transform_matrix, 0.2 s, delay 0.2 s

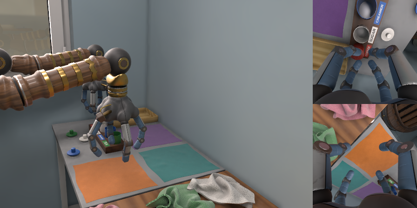R 602 -79 939, 0 0 -100, -14 99 0, 110, tips 0 -65 179, 65 0 178, 0 65 178, -64 0 179. L 596 426 904, 0 0 -100, -38 -93 0, 34, tips 0 27 179, 27 0 178, 0 -27 178, -27 0 179. Base. Camera 447 -871 1341, 32 90 -30, 95 -33 3
right matrix: -0.989 -0.145 0.002 0.602 -0.145 0.989 0.001 -0.079 -0.002 0.001 -1.000 0.939; gripper: 0.110; thumb: 0.000 -0.065 0.179; index: 0.065 0.000 0.178; middle: 0.000 0.065 0.178; ring: -0.064 0.000 0.179
left matrix: 0.926 -0.378 0.000 0.596 -0.378 -0.926 0.001 0.426 0.000 -0.001 -1.000 0.904; gripper: 0.034; thumb: 0.000 0.027 0.179; index: 0.027 0.000 0.178; middle: 0.000 -0.027 0.178; ring: -0.027 0.000 0.179
base: 0.000 0.000 0.000

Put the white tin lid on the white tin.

right matrix: -0.989 -0.145 0.002 0.602 -0.145 0.989 0.002 -0.079 -0.002 0.002 -1.000 0.939; thumb: 0.000 -0.064 0.179; ring: -0.064 0.000 0.178
left matrix: 0.885 -0.467 -0.002 0.567 -0.467 -0.885 0.000 0.394 -0.002 0.001 -1.000 0.897; gripper: 0.035; index: 0.028 0.000 0.179; middle: 0.000 -0.026 0.178; ring: -0.026 0.000 0.178
